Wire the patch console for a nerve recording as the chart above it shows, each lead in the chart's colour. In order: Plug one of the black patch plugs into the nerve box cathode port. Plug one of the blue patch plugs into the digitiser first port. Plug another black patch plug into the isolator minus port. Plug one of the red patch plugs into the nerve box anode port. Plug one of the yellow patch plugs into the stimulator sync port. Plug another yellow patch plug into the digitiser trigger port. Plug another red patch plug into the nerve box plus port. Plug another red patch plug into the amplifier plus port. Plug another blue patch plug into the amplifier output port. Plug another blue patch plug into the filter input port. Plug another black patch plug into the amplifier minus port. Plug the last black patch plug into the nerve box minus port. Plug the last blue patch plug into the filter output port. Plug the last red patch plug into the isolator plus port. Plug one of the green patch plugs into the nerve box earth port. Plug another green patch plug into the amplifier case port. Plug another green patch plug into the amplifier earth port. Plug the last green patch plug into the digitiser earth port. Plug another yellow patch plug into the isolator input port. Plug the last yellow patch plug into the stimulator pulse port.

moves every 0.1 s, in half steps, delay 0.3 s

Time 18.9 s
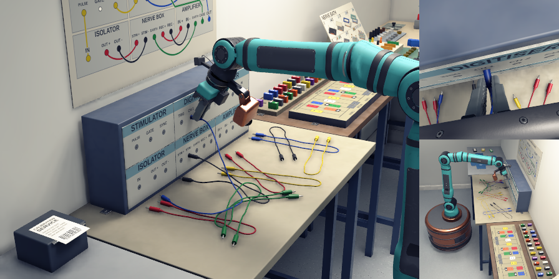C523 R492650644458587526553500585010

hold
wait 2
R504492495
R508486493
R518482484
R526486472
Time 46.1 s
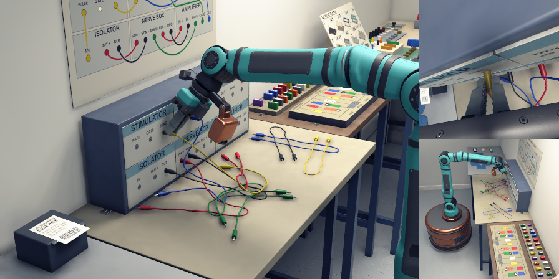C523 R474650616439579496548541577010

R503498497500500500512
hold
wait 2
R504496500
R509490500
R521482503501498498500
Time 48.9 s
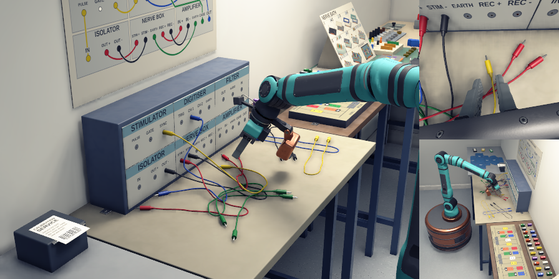C523 R521680646452586515531500595022

R458538514500490500500
R462556511500490500500
R475556506
R488546501
R497526501
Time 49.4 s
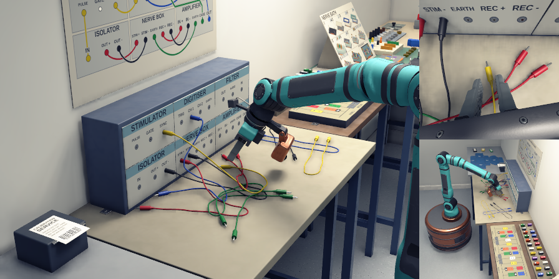C523 R516684648452587513527500596022

R501514498
hold
hold
hold
R501498498500500500478
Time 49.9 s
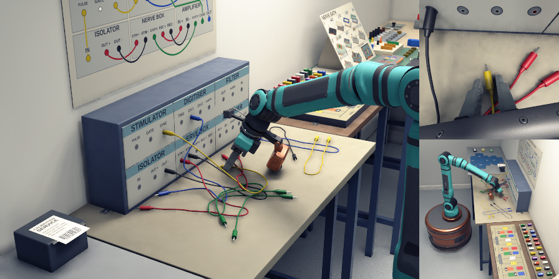C523 R514691649451587512525500597022

hold
hold
hold
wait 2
R501486498
R499468497
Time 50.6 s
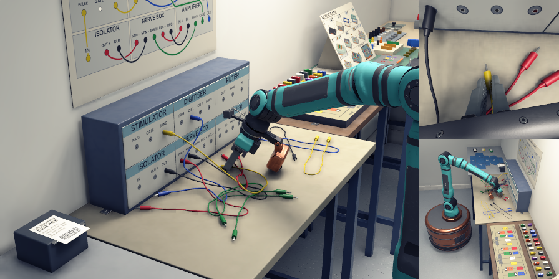C523 R514691649451587512525500597010

R495434491500502500500
R490400482497506501500
R483366470497510501500
R475346458495514502500
R469338448495518502500
R461344442492522503500
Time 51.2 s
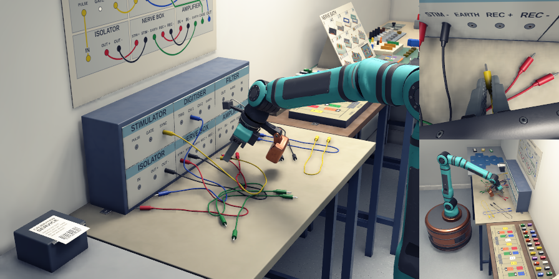C523 R513681647452587513527501596010

R445370433491528505500
R428406427490532507500
R415450436490530507500
R413482455493526506500
R430502481494516504500
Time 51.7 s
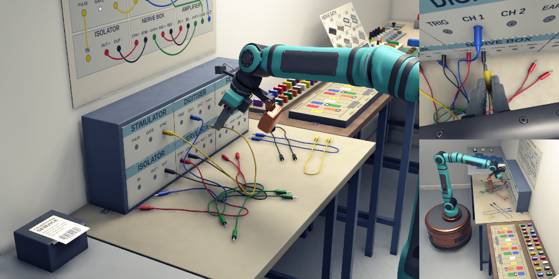C523 R505653637453587516540505591010

R451506497
R474504504499504502500
hold
hold
hold
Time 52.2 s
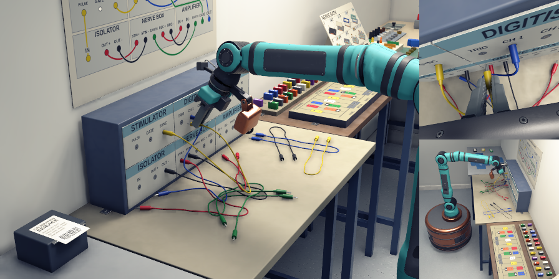C523 R491650631453586518552510584010

hold
R494498504
R488498508501500503500
R482498511
R482498511
R481498513501500503500
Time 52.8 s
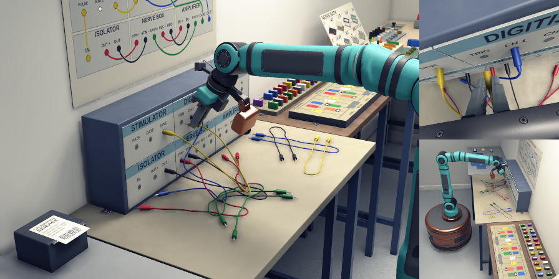C523 R490650631453586519553510584010

R481498513503500503500
R474498519
R472502518504500506500
R478500514
R482500511
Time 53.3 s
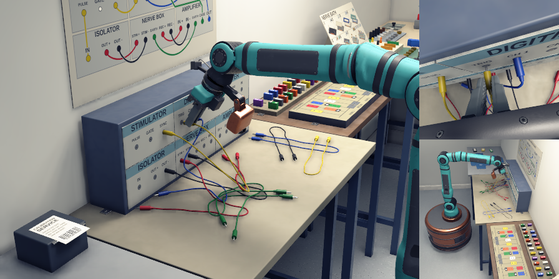C523 R486650633452585519553511584010

R495500502502502501500
R503498499501500498500
R503498497
hold
R503498497
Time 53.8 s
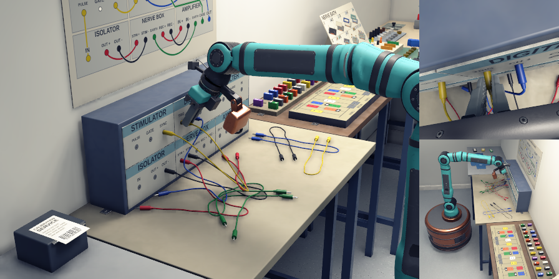C523 R485650634451585520553511584010

hold
hold
R503498497498500499500
R503498497498500499512
hold
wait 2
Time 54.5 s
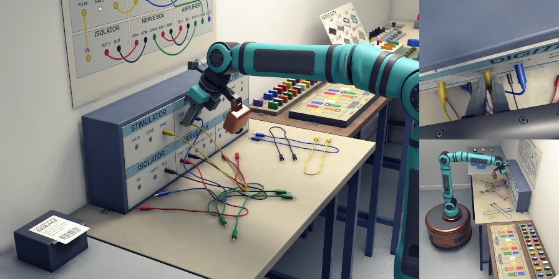C523 R485650634452585520553510584010

hold
R505490498
R512482497
R530474501503502499500
R552470506
R584482523504506495500
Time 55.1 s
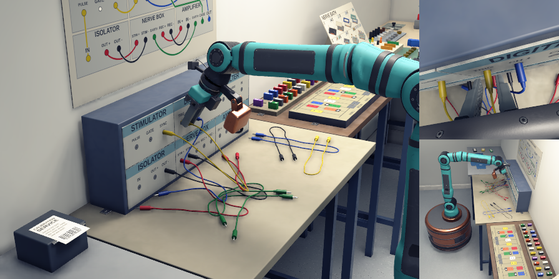C523 R485650634452586519553511584022

R611502542507508494500
R621536567509514491500
R618566583509516491500
R603596592508518493500
R587614593508520493500
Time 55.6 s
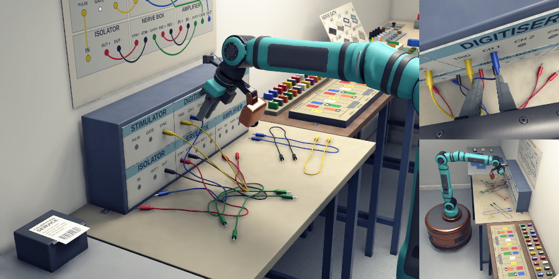C523 R498647638454586523555507583022

R566626581504520495500
R545626565504518495500
R527608546502514496500
R515582529501510498500
R509548515
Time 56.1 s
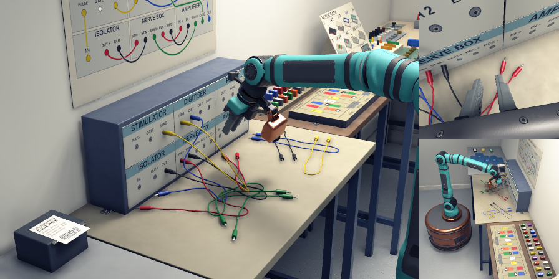C523 R515664654461587531564501577022

hold
hold
hold
hold
R492512507502502501500
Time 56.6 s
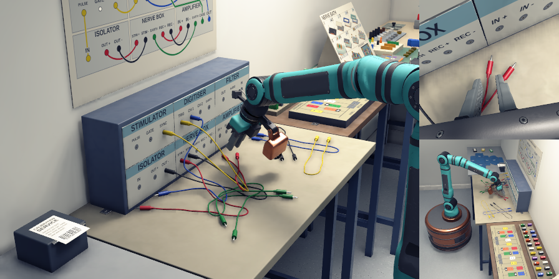C523 R518680661464587534569500572022

R482526516502504501500
R472546522500506500500
R469556525500506500500
R477552520
R488540512
R497522503
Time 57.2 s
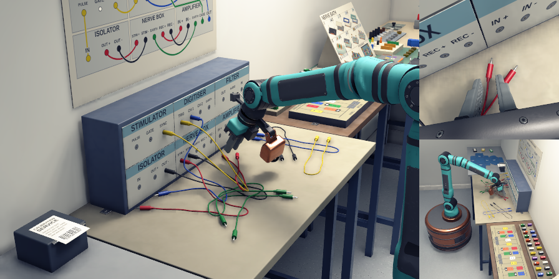C523 R516683663464587535570500571022

hold
hold
hold
R500498500500500500478
hold
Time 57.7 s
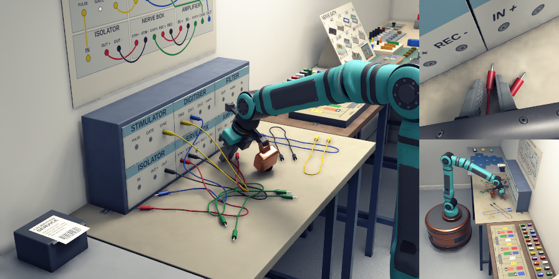C523 R513691665465587536571500570022

hold
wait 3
R501486498
R502468496
R506434487500496500500
R511402476500492500500
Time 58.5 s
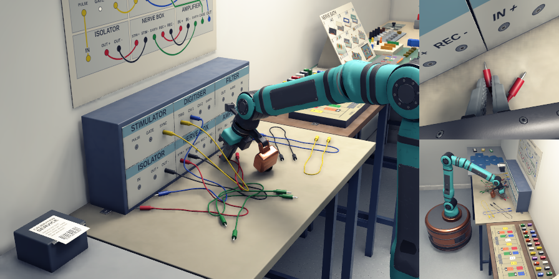C523 R513691665465587536571500570010

R521374455500486500500
R530362435500478500500
R534368417500472500500
R534390412500470500500
R517440431500474500500
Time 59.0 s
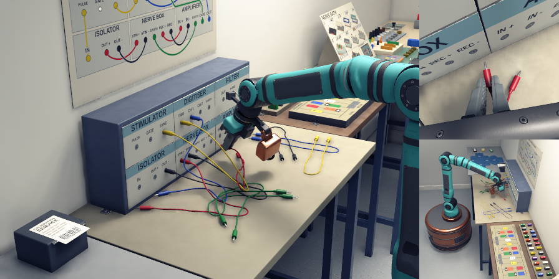C523 R514679663464587534569500572010

R495496458500480500500
R470552493
R452588518
R444592531
R442580535
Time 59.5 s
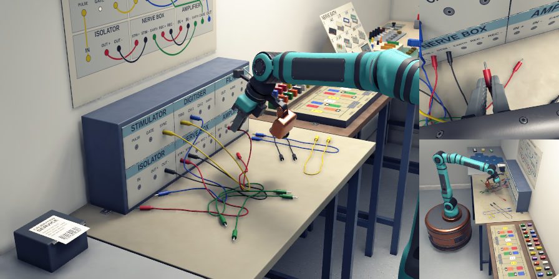C523 R519660649459587528557500582010

R452556528
R463532523
R479514512
R490504507
hold
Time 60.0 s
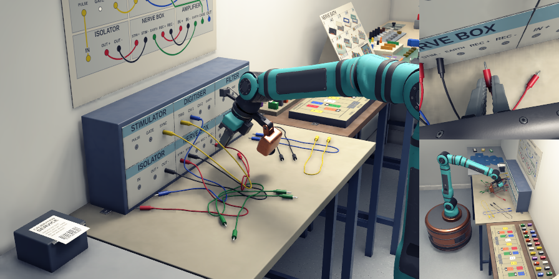C523 R509677654458587526553500585010

hold
hold
R497496503
R490496507500498500500
R485496509
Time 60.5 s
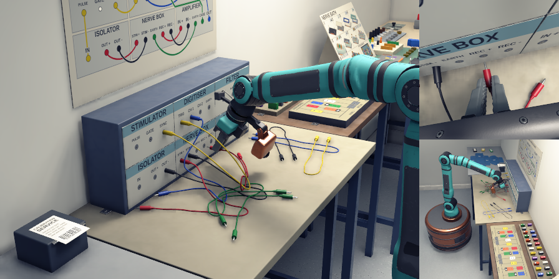C523 R506679655458587527554500584010

R482498510
R482498511502500501500
R482500511501500503500
R478500514503500503500
R475500515502500505500
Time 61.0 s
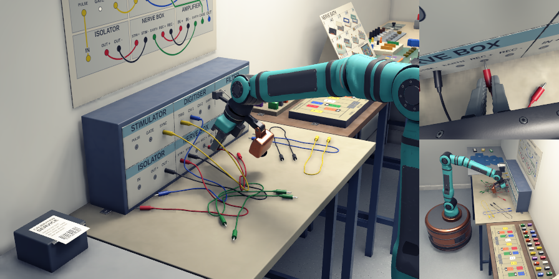C523 R504679657458587526553500585010

R479500512
hold
R495498502502500501500
R503498499501500498500
R503498497
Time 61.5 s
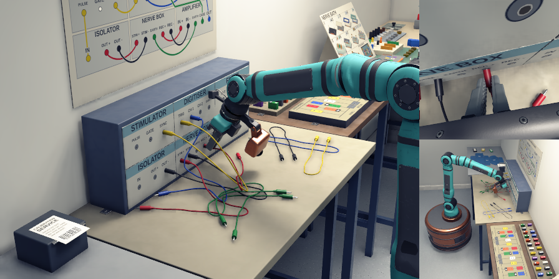C523 R501679659457586526553500585010

R503498497
hold
hold
R503498497500500500512
hold
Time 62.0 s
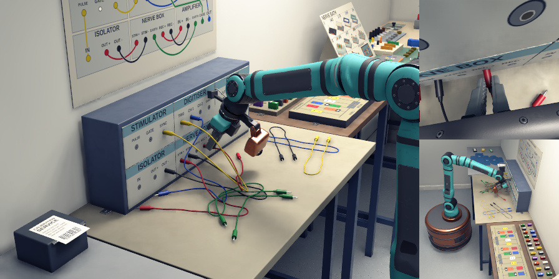C523 R501679659458587526553500585010

hold
R501496498
hold
R503490497
R510482493
R523462484
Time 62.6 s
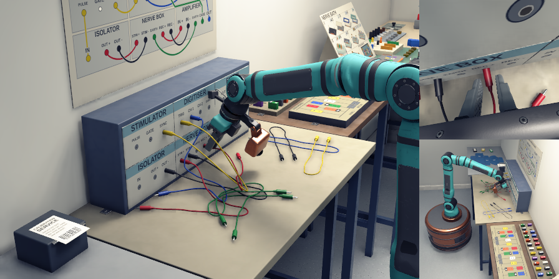C523 R501679658458587526553500585022

R536444475
R557424462
R573412452
R585410449500502500500
R589426455500506500500
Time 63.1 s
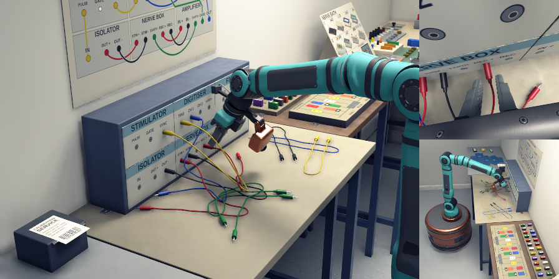C523 R504674657458587526553500585022

R579472486500514500500
R568524520500524500500
R552578555500534500500
R541608574500538500500
R532602570500534500500
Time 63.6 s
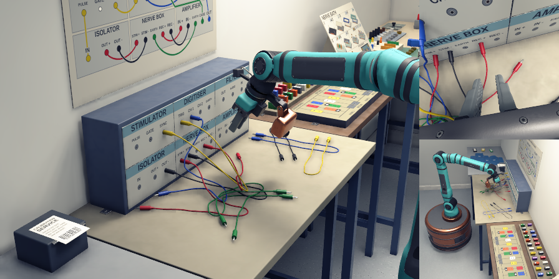C523 R521660649459587528556500583022

R523580555500526500500
R514546531
R509522515
hold
hold
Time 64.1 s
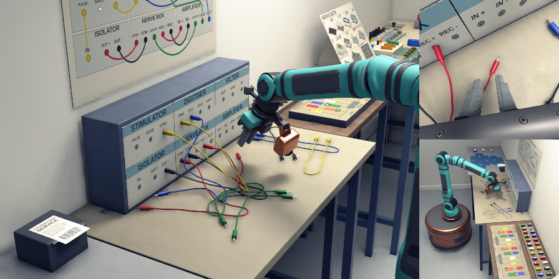C523 R527678662465587536573501569022

hold
R490512508503502499510
R483526518
R474544528
R472556531500500500500
R478552523
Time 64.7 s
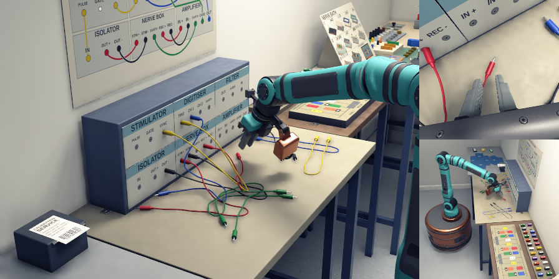C523 R528680663466587537574500567029

R487540514
R496522505
hold
hold
hold
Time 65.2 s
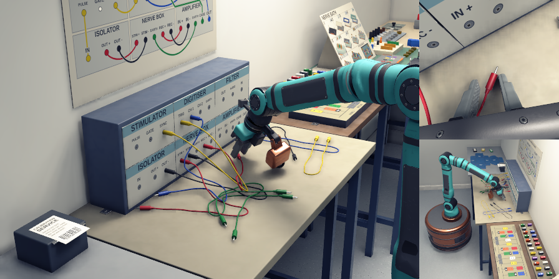C523 R523690669467587537574500567032

hold
R501498498500498500468
hold
hold
R501500498500500500500
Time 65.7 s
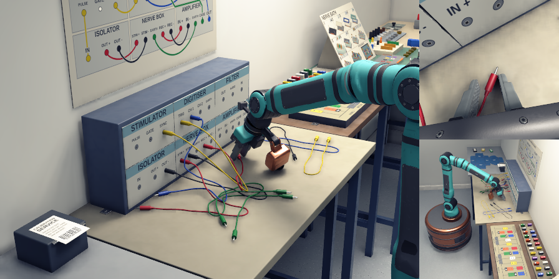C523 R523691669466586537574500567030

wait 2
R501484498
R502466501500496500500
R502434505500486500500
R500414513500472500500
R493422525500460500500
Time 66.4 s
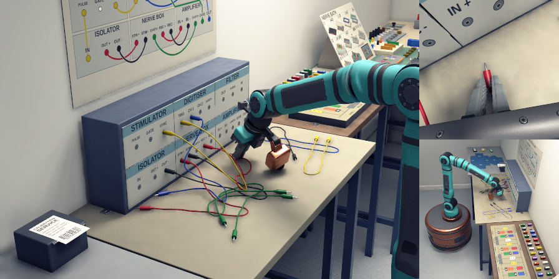C523 R523691669466587537574500567010

R483448532500456500500
R476478533500466500500
R475496526
R480500515
R489502506502496501500
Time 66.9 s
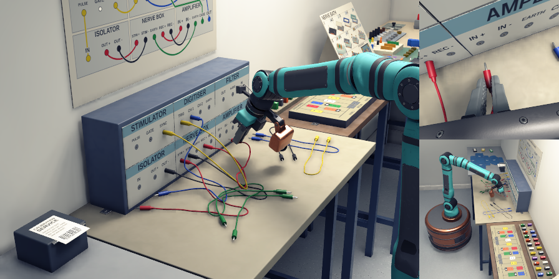C523 R522678672461587530561500580010

hold
hold
hold
hold
R497496503
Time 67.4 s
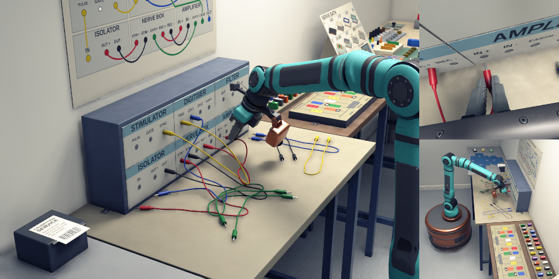C523 R518678675458587527553500585010

R492496507
R487496509
R484498510
R482498511
R480498510501500503500
R478500514
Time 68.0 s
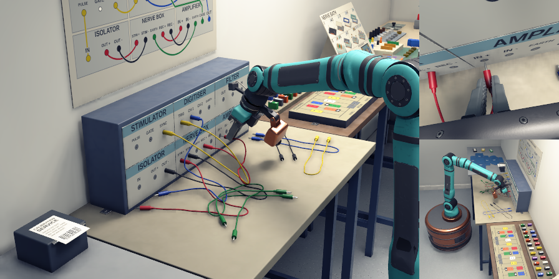C523 R517678677458587527553500585010

R475500515502500505500
R479500512
R484500510
R497498503502502501500
R503498499501502498500
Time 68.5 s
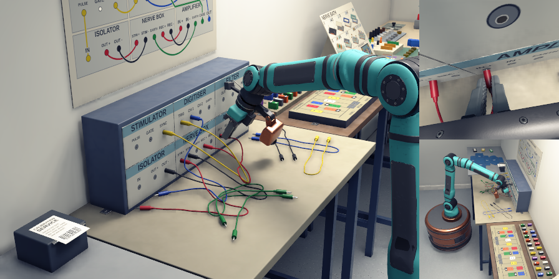C523 R513678679457586527553500585010

R505498498
hold
hold
hold
R503498497500500500512
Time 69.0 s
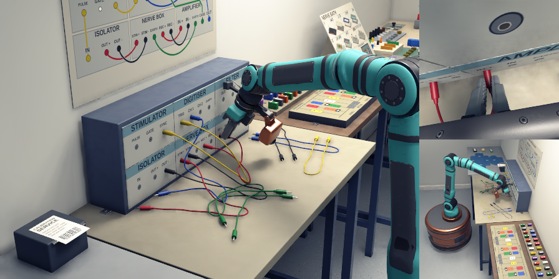C523 R513678679458587526553500585010

hold
hold
hold
R502494496
R504488495
R517480497
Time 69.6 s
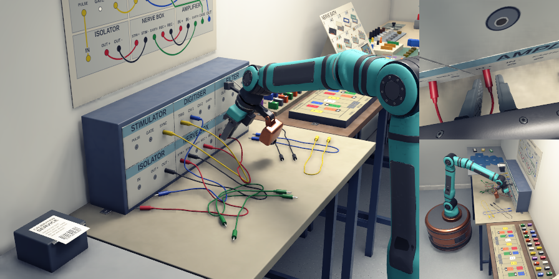C523 R514678679458587526553500585022

R535472501
R560474519500498500500
R586486542500494500500
R610502573500492500500
R623514596500490500500
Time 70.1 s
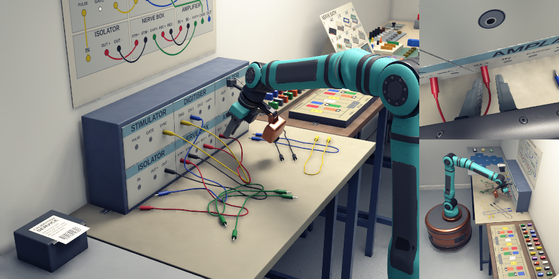C523 R517676679458587527553500585022

R627522611500490500500
R624522614502490501500
R609520603502492501500
R585514579503494499500
R557508553501496498500
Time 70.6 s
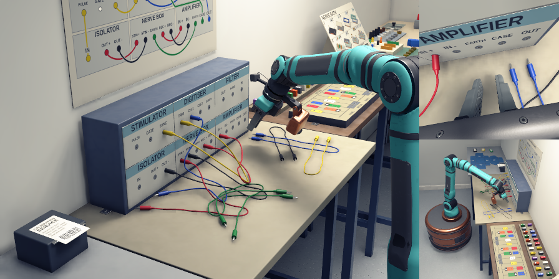C523 R538677695456587524548501588022

hold
R513500510
hold
hold
hold
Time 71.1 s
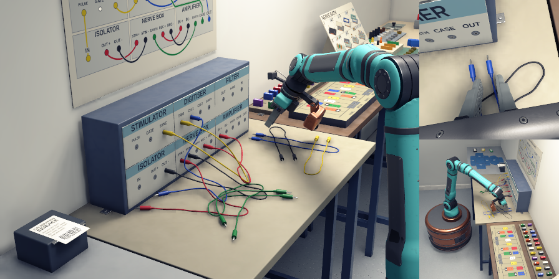C523 R551680708455587522545500590022

R488510503
R475524511
R464544516500502500500
R463556518
R472552513
R484540506
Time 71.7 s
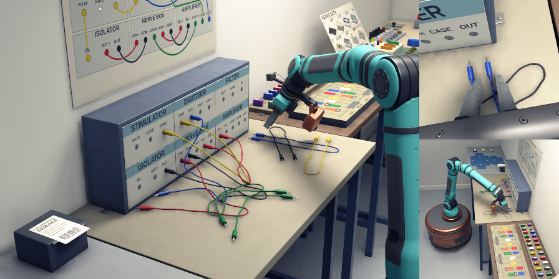C523 R550682710455587522545500590022

hold
hold
hold
hold
hold
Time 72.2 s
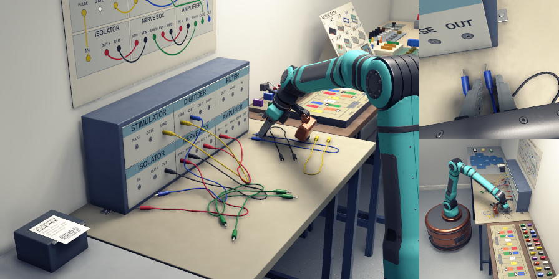C523 R545691712456587523545500589022

R501498498500500500478
hold
hold
hold
hold
hold
